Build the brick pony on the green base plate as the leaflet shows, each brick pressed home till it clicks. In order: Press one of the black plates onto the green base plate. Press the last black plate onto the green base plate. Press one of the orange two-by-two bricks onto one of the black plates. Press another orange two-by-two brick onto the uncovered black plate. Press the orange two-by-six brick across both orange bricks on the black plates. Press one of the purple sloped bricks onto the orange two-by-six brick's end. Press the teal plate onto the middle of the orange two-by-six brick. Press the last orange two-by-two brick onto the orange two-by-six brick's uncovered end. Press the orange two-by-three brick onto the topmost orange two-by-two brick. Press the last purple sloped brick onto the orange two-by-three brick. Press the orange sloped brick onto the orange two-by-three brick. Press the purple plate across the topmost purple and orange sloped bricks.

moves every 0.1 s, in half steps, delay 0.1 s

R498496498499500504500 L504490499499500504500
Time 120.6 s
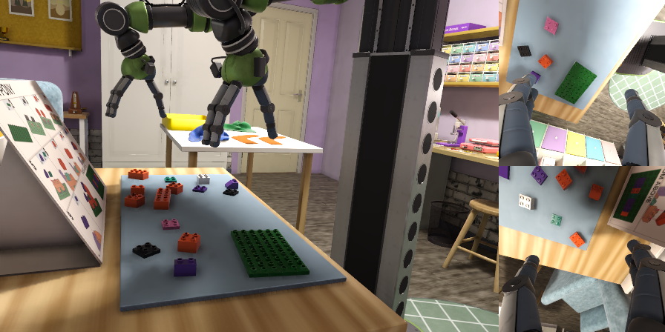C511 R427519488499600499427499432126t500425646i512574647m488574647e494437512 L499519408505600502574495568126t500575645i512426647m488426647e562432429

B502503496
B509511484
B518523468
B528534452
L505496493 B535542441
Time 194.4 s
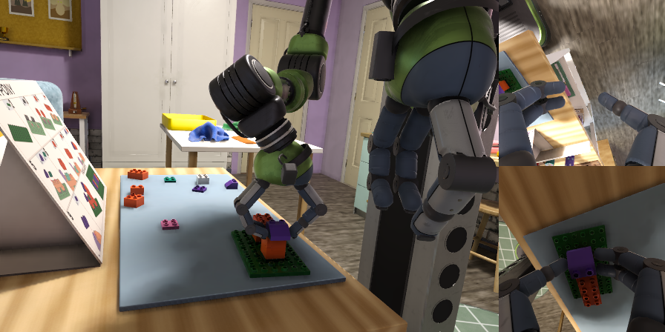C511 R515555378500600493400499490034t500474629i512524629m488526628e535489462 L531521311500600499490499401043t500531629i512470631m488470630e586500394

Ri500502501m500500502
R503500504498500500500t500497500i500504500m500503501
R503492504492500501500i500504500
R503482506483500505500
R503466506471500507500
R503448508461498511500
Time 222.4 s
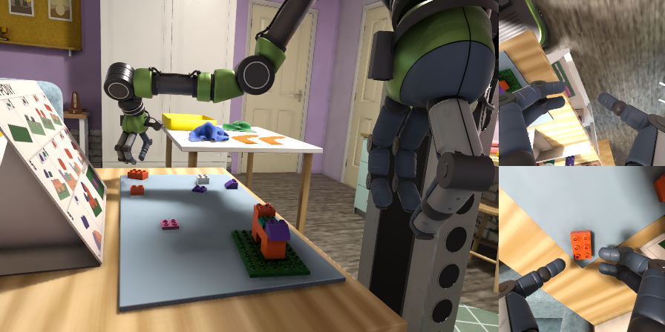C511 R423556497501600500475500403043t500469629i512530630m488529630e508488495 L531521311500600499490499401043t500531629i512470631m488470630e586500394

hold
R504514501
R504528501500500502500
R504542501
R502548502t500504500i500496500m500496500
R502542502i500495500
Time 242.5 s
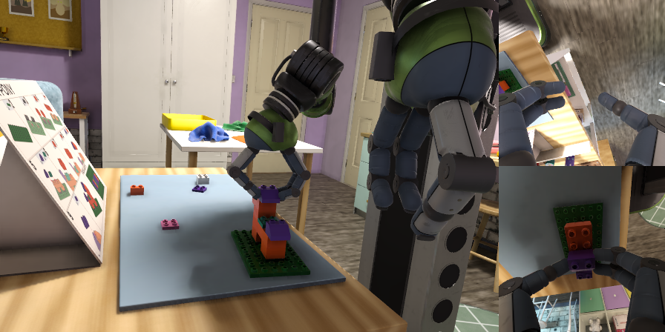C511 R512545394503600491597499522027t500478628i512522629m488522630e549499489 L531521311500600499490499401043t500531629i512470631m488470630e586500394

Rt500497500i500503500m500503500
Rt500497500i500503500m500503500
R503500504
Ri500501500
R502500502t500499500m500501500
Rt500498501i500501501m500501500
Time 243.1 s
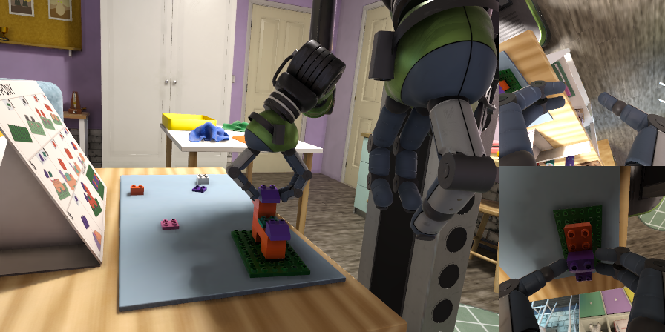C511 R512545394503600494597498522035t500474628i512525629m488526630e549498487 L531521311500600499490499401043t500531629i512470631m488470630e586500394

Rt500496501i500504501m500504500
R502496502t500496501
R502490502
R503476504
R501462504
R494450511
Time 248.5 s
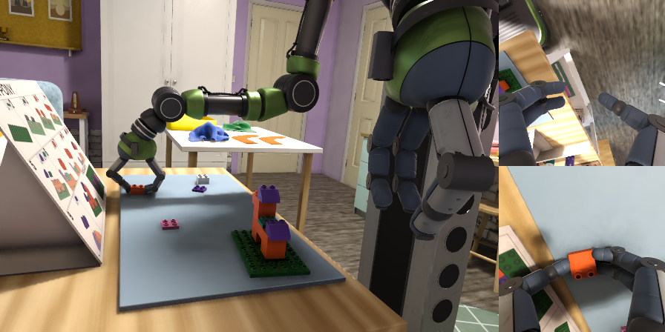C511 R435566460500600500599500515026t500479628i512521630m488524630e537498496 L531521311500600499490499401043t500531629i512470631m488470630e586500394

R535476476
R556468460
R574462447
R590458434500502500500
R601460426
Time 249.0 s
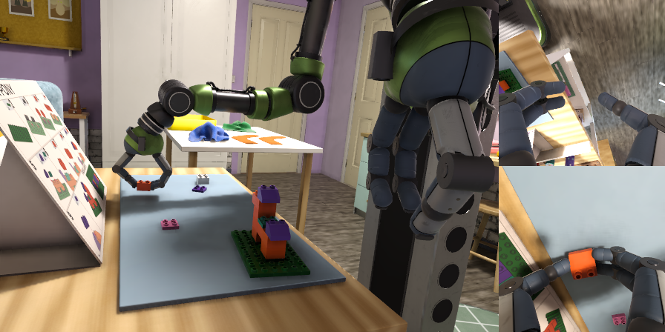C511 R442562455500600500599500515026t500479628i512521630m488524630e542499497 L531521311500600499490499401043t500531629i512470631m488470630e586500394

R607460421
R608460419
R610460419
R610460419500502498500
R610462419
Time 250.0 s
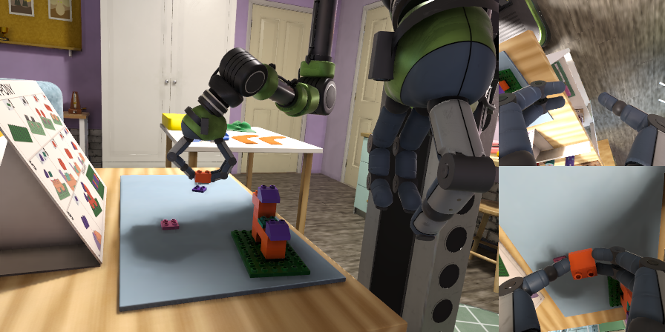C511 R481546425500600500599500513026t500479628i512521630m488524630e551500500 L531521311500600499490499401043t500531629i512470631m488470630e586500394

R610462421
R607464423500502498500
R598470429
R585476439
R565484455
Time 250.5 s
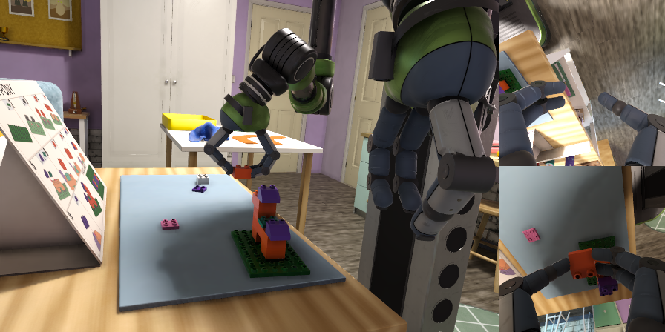C511 R501538409499600500599501511026t500478628i512521630m488523630e549499494 L531521311500600499490499401043t500531629i512470631m488470630e586500394

R547490468
hold
R515500493
hold
hold
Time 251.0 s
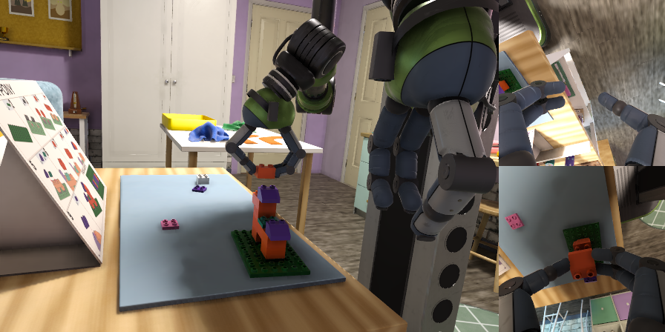C511 R509536403500600500599500511026t500478628i512521630m488523630e549499489 L531521311500600499490499401043t500531629i512470631m488470630e586500394

hold
R502514502498500498500
R502526502497500496500
R502534502
R504532501498500498500
R504528499
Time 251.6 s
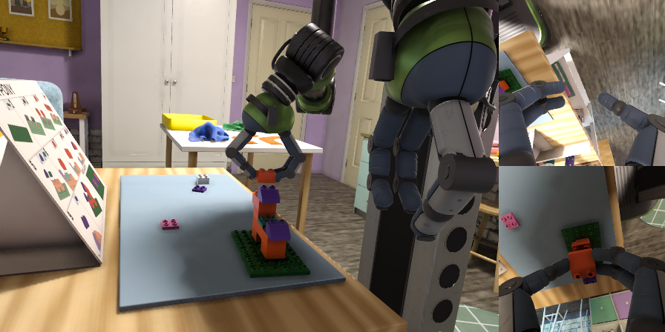C511 R510539402501600499599499511026t500478628i512521630m488523630e549499489 L531521311500600499490499401043t500531629i512470631m488470630e586500394

R504522499
R504516497
R504512499
R504510501
R502508502
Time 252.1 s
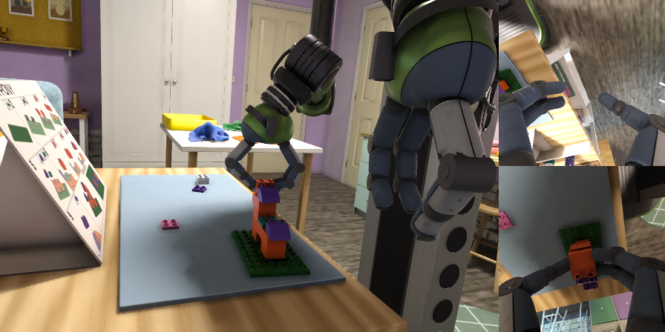C511 R510543402502600499599499511026t500478628i512521630m488523630e549499490 L531521311500600499490499401043t500531629i512470631m488470630e586500394

R502510502
R502512502
R502514502506500501500
R502518502513500504500
R502522502519500505500
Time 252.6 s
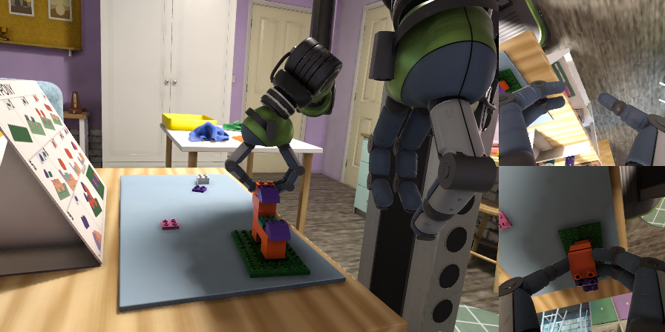C511 R510544402501600499599499511026t500479628i512521629m488523630e549499490 L531521311500600499490499401043t500531629i512470631m488470630e586500394

R503524504521500505500
R503522504517500503500
hold
R505518503506500501500
Rt500511495i500492498
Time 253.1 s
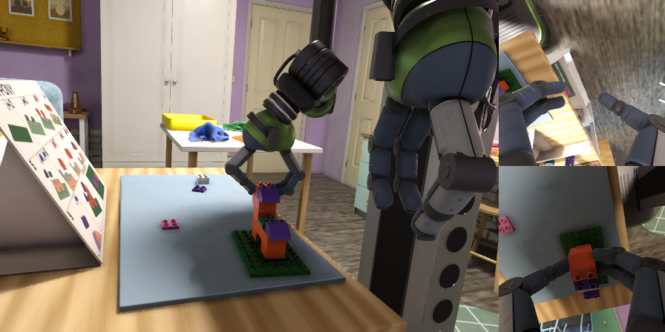C511 R510545402499600509599500511026t500479628i512521629m488523629e549498485 L531521311500600499490499401043t500531629i512470631m488470630e586500394

hold
hold
R503508504496500499500t500509496i500494498m500493498
R503504504489500498500t500503499i500498499m500497499
R503502504489500498500t500499500i500501500m500501500
Rt500497500i500502500m500501500
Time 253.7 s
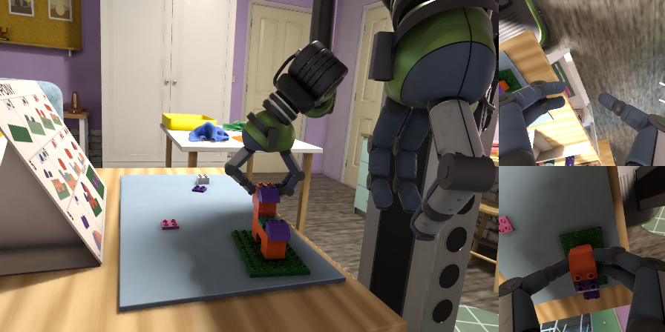C511 R510545402499600508599500511027t500479627i512521629m488524629e549498485 L531521311500600499490499401043t500531629i512470631m488470630e586500394

Rt500496500i500503500m500503500
Rm500502500
R504500501
Rt500498501i500502501
hold
Rt500498502m500500501
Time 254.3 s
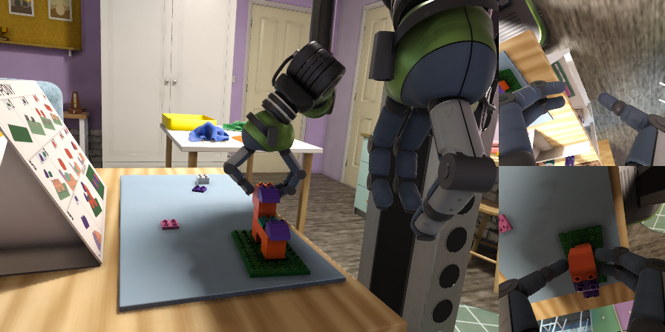C511 R510545402500600505599499511035t500474628i512525629m488527630e549498487 L531521311500600499490499401043t500531629i512470631m488470630e586500394

Rt500496501i500504501m500503501
R502496502
R502488502
R503474504
R501460506
R497448517500502500500
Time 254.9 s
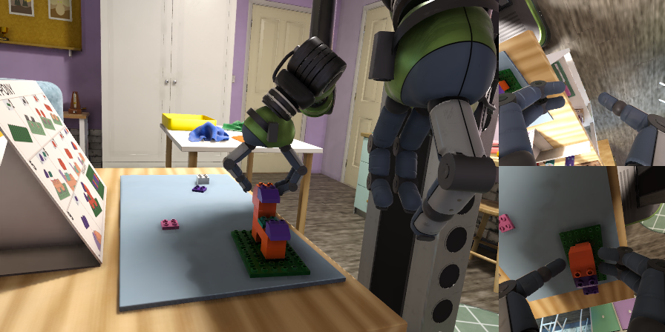C511 R510543402500600505599499511042t500470629i512529630m488529631e549498487 L531521311500600499490499401043t500531629i512470631m488470630e586500394

R489444530498504500500
R476454553498506500500
R466470575498508500500
R453492597498510500500
R448512612500512500500
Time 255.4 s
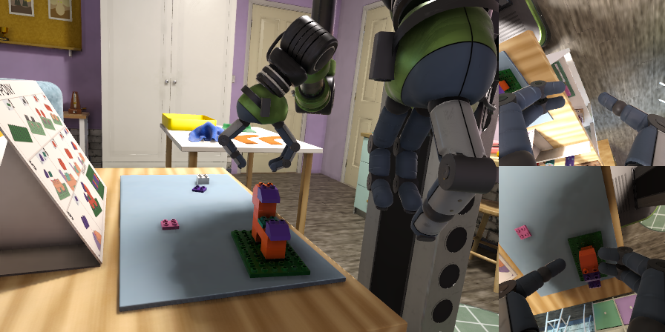C511 R506534409500600504600499508042t500470629i512529630m488529631e549499491 L531521311500600499490499401043t500531629i512470631m488470630e586500394

R443530621498514500500
R441540623498514500500
R441546623498514500500
R441546623498514502500
R441548623498514502500
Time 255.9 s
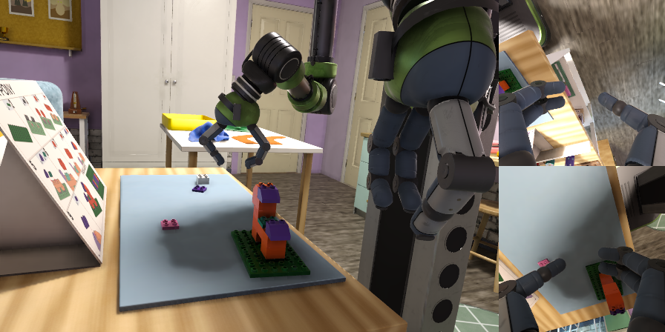C511 R494540432501600502600499500042t500470629i512529630m488529631e554500506 L531521311500600499490499401043t500531629i512470631m488470630e586500394

R443546623498514502500
R443548621498514502500
R443548621498514502500
R443548621498514502500
R445548619498514502500
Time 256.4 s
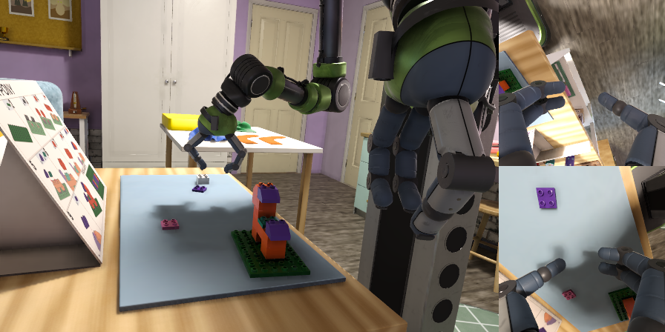C511 R483548455501600501600499490042t500470629i512529630m488530631e564498515 L531521311500600499490499401043t500531629i512470631m488470630e586500394

R449542608498512502500
R455536595500510502500
R467528570500508502500
R478520550
R489512530
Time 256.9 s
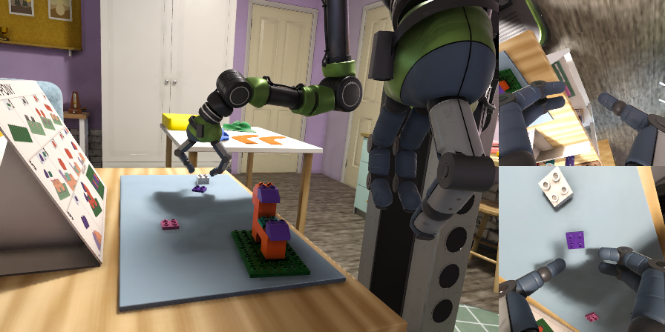C511 R473555473501600500599499483042t500470629i512529630m488530631e571497513 L531521311500600499490499401043t500531629i512470631m488470630e586500394

hold
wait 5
R502504500
hold
hold
hold
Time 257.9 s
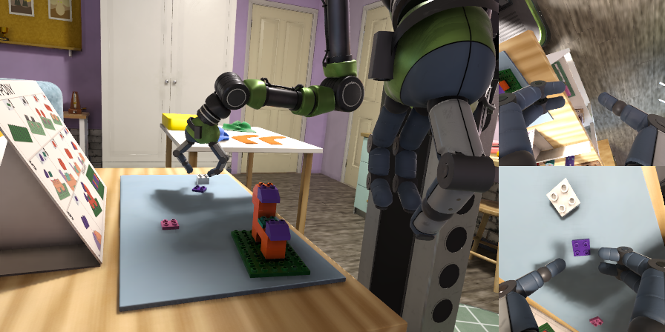C511 R472556475500600500598500483042t500470629i512529630m488530631e572497512 L531521311500600499490499401043t500531629i512470631m488470630e586500394

R502516500
R502528500
R502544500
R502550502
R502550502
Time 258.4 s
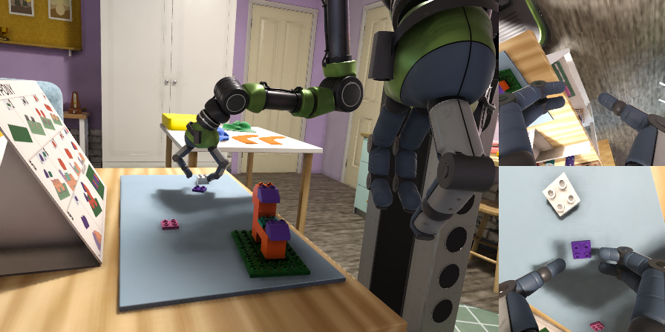C511 R472560475500600500598500483042t500470629i512529630m488530631e571497512 L531521311500600499490499401043t500531629i512470631m488470630e586500394

R502540502t500504500i500496500m500496500
R502528502t500505500i500495500m500495500
R502518502m500495500
Rt500505500i500495500m500495500
Rt500505500i500495500m500495500
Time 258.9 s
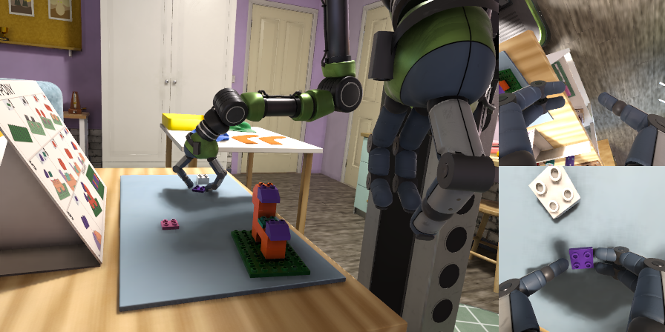C511 R472566475500600500598500483033t500474629i512525630m488525630e571497511 L531521311500600499490499401043t500531629i512470631m488470630e586500394

Ri500495500m500495500
Rt500505500i500495500m500495500
Rt500505500i500500501m500495500
Rt500501499i500499499m500499499
Rt500502498i500498498m500498498
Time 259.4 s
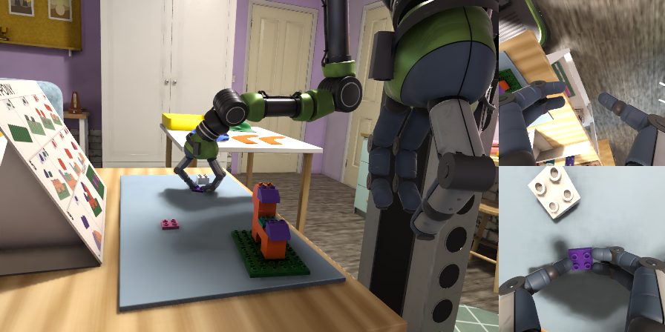C511 R472566475500600500598500483023t500480629i512521631m488520631e571497511 L531521311500600499490499401043t500531629i512470631m488470630e586500394

Ri500498499m500499499
Rt500503499i500497499m500497499
hold
hold
hold
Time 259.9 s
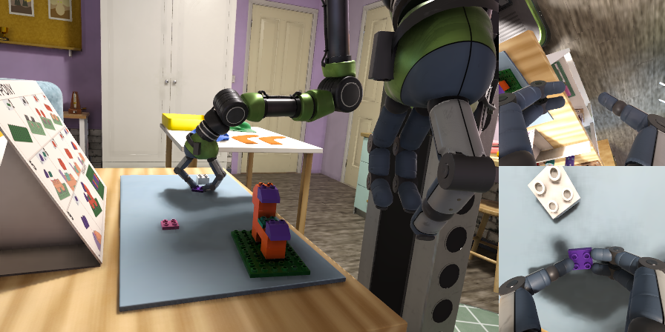C511 R472566475500600500598500483021t500481628i512520630m488520630e571497511 L531521311500600499490499401043t500531629i512470631m488470630e586500394

R502502502t500503499i500496499m500496499
hold
R502500502
hold
R502498502t500505498
R502496500
R504494499
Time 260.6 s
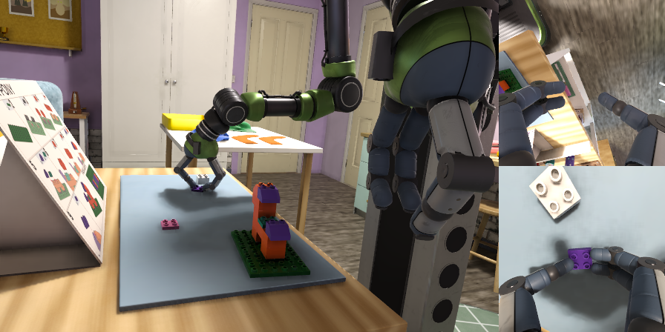C511 R472566475500600500598500483021t500481628i512519630m488519630e571497511 L531521311500600499490499401043t500531629i512470631m488470630e586500394

R505490495
R512484484500498500500
R521476468500496500500
R531466444500492500500
R544460422500488500500
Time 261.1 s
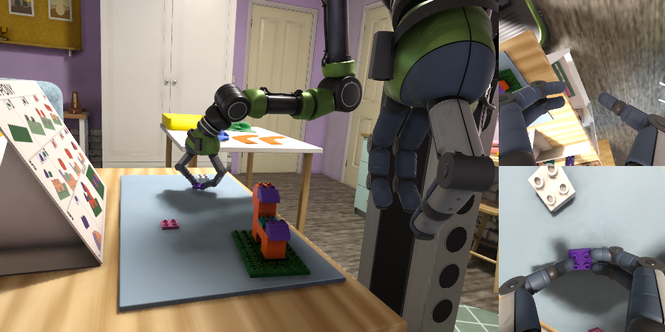C511 R473563473500600500599500484021t500481628i512519631m488519631e571497512 L531521311500600499490499401043t500531629i512470631m488470630e586500394

R551454402500486500500
R559450391500484500500
R562448384500482500500
R565450382498482498500
R565450382498482498500
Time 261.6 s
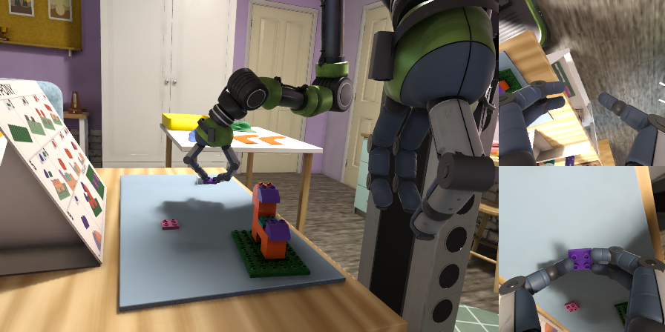C511 R482553454499600501600501493021t500481628i512519631m488519631e566498516 L531521311500600499490499401043t500531629i512470631m488470630e586500394

R565450382498482498500
R565450382500482498500
R565448380500482498500
R565450380500482498500
R565450380500482500500
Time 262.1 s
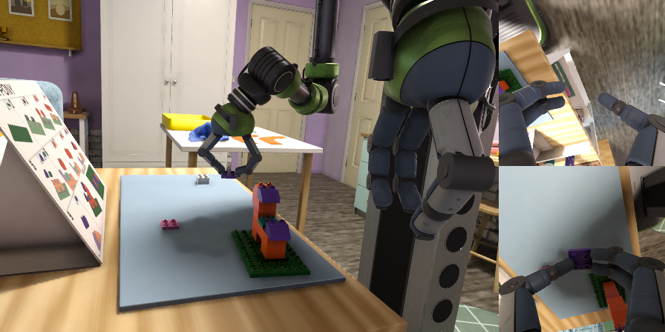C511 R494544431500600500600500505021t500481628i512519631m488519631e557499511 L531521311500600499490499401043t500531629i512470631m488470630e586500394

R565454380500480500500
R567460377500480498500
R566468384500482498500
R559478393500484498500
R549486415498488500500
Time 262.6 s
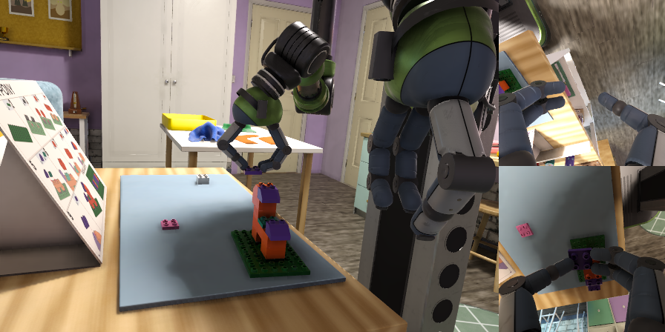C511 R506535408500600500598500517021t500481628i512519631m488519631e550499495 L531521311500600499490499401043t500531629i512470631m488470630e586500394

R536492439498490500500
R524496464
hold
hold
hold
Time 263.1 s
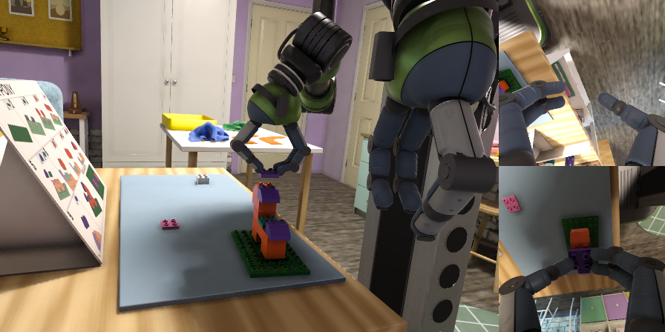C511 R511534398500600500597500522021t500481628i512519631m488519631e549498486 L531521311500600499490499401043t500531629i512470631m488470630e586500394

hold
R502502502
hold
R502508502
R502520502500500502500
R502528502
R502526502
R503522504
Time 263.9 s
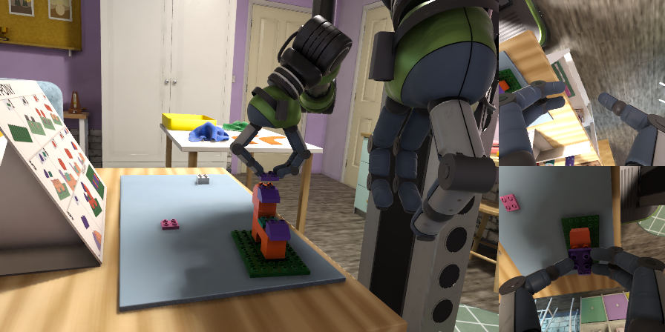C511 R511536397499600500597501523021t500481628i512519631m488519631e549498486 L531521311500600499490499401043t500531629i512470631m488470630e586500394

R503518504
R503518504
R503520504
R503524504
R503528504
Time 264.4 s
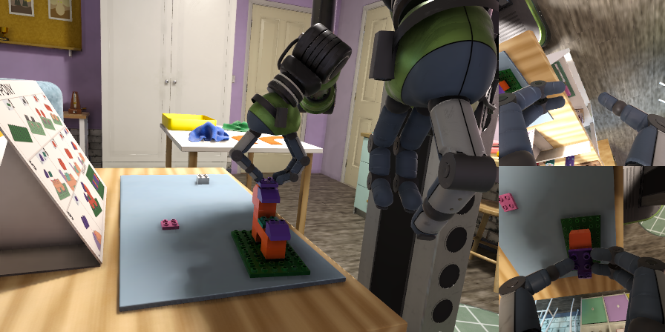C511 R511538397499600500597501522021t500481628i512520630m488520630e549498487 L531521311500600499490499401043t500531629i512470631m488470630e586500394

R505530503t500503500
hold
hold
hold
R505514503
R503502504
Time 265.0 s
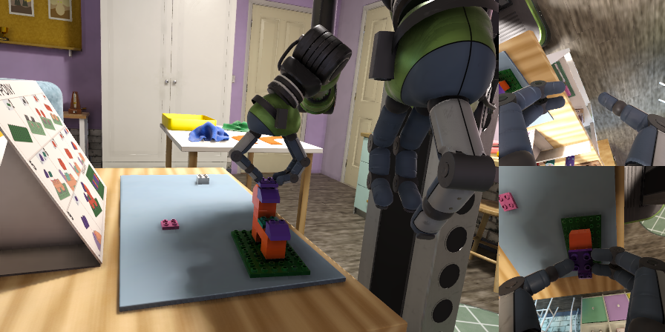C511 R511538397498600499597502522021t500481626i512520629m488520629e549498487 L531521311500600499490499401043t500531629i512470631m488470630e586500394

R503496504
R503492506
R503492506500500500500
R505494505
hold
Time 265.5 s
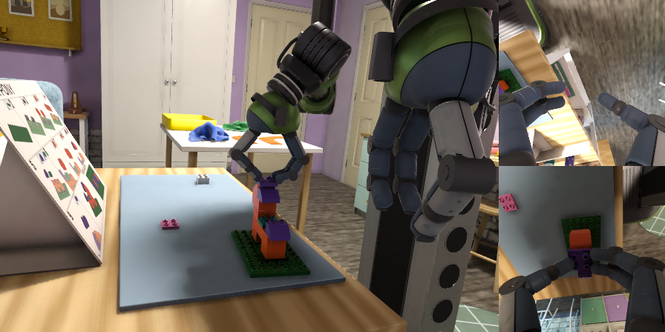C511 R511537397499600500597501523021t500481629i512519630m488519630e549499487 L531521311500600499490499401043t500531629i512470631m488470630e586500394

hold
Rt500505498i500496499m500496499
hold
R502502502
R502502502500500502500
